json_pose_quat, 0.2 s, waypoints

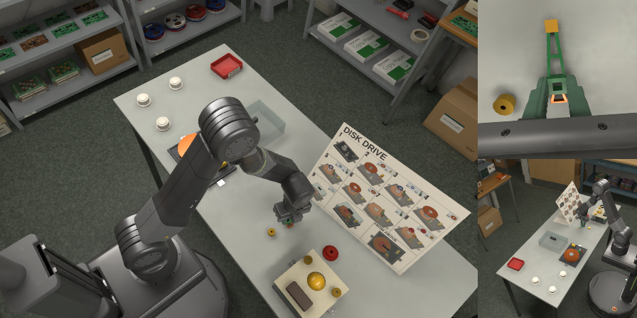R 486 -158 15, -1 0 -100, 95 -32 -1, 22. Base. Camera 81 -389 1100, 33 41 -85, 79 -62 1
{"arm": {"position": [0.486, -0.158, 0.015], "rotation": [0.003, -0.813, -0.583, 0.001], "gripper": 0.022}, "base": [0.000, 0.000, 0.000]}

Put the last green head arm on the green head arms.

{"arm": {"position": [0.486, -0.158, 0.021], "gripper": 0.000}}
